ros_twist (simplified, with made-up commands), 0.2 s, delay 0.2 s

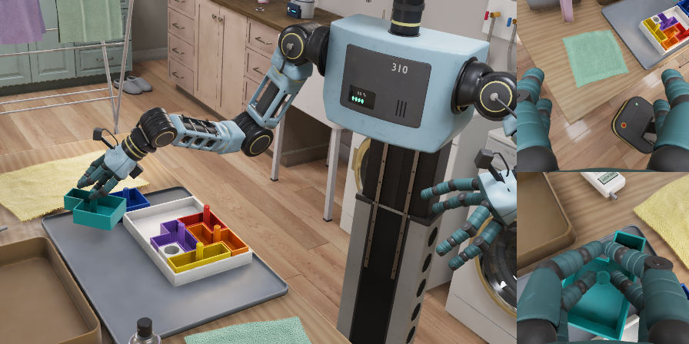R 515 -497 1002, 49 -53 -69, -73 -68 0, 0, tips 19 -7 130, 19 6 130, -19 14 131, -19 -14 131. L 452 290 1207, 34 -66 -67, -80 -58 16, 112, tips 19 66 131, 19 -66 131, -19 -66 131, -19 66 131. Base. Camera 1326 548 1719, -73 -52 -45, -60 79 6

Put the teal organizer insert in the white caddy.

right_twist: {linear: {x: -0.029, y: 0.033, z: 0.001}, angular: {x: 0.02, y: -0.03, z: 0.73}}
right_gripper: {position: 0.000}
right_thumb: {thumb_x: 0.000, thumb_y: 0.000, thumb_z: 0.000}
right_index: {index_x: 0.000, index_y: 0.000, index_z: 0.000}
right_middle: {middle_x: 0.000, middle_y: 0.000, middle_z: 0.000}
right_ring: {ring_x: 0.000, ring_y: 0.000, ring_z: 0.000}
left_twist: {linear: {x: 0.000, y: 0.000, z: 0.000}, angular: {x: 0.00, y: 0.00, z: 0.00}}
left_gripper: {position: 0.112}
left_thumb: {thumb_x: 0.000, thumb_y: 0.000, thumb_z: 0.000}
left_index: {index_x: 0.000, index_y: 0.000, index_z: 0.000}
left_middle: {middle_x: 0.000, middle_y: 0.000, middle_z: 0.000}
left_ring: {ring_x: 0.000, ring_y: 0.000, ring_z: 0.000}
cmd_vel: {linear: {x: 0.000, y: 0.000}, angular: {z: 0.00}}
